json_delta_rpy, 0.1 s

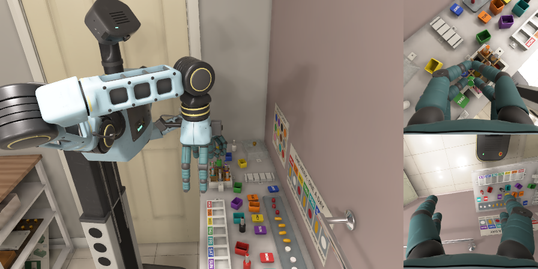R 364 -304 456, 0 0 -100, 0 100 0, 112, tips 19 -66 131, 19 66 131, -19 66 131, -19 -66 131. L 356 305 119, 46 -35 -82, -60 -80 0, 0, tips 18 8 130, 19 -5 131, -19 -12 131, -19 13 131. Base. Camera 467 -841 831, -15 87 -46, 99 14 -5

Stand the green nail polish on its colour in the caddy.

{"left": {"position": {"x": 0.3, "y": 0.2, "z": -2.7}}}
